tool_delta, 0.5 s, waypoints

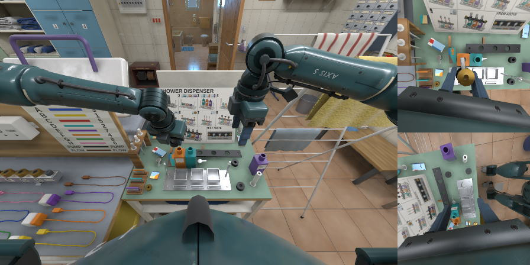R 121 274 289, -1 100 0, 8 0 -100, 62. L -91 361 333, 6 94 33, 98 1 -21, 33. Base. Head 0 44. Camera 569, 0 69 72, 100 0 0

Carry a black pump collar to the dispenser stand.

R500500500 L556473602475499560491 B500500500
